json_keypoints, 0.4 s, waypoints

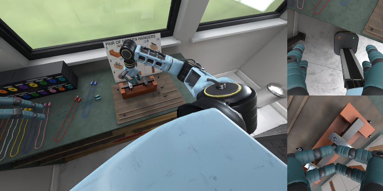R 480 -221 143, 0 3 -100, 93 36 1, 1, tips 19 -10 110, 19 8 108, -19 6 108, -19 -6 108. L 361 199 379, 0 0 -100, 0 -100 0, 112, tips 19 66 131, 19 -66 131, -19 -66 131, -19 66 131. Base. Head -36 58. Camera 109 -41 629, 42 -31 -85, -59 -81 0
{"right": {"points": [479.7, -224.4, 262.8, 469.9, -225.2, 142.7, 489.7, -217.4, 142.9], "thumb": [18.6, -9.6, 109.6], "index": [18.6, 7.8, 108.3], "middle": [-18.6, 5.9, 107.8], "ring": [-18.6, -5.8, 107.8]}, "left": {"points": [360.7, 199.1, 499.4, 360.6, 133.2, 379.4, 360.4, 264.9, 379.3], "thumb": [18.5, 66.1, 131.0], "index": [18.6, -66.1, 131.1], "middle": [-18.6, -66.1, 131.1], "ring": [-18.6, 66.1, 131.0]}, "base": [0.0, 0.0, 0.000], "head": [-0.632, 1.019]}

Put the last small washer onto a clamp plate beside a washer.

{"right": {"points": [492.4, -223.7, 244.2, 470.5, -225.0, 125.7, 489.1, -217.7, 123.9], "thumb": [18.5, -4.6, 106.3], "index": [18.6, 2.6, 104.7], "middle": [-18.6, 1.5, 105.0], "ring": [-18.6, -1.5, 105.0]}, "left": {"points": [360.6, 198.7, 499.4, 360.5, 132.7, 379.4, 360.4, 264.4, 379.3]}, "base": [-0.3, -0.1, 0.000]}
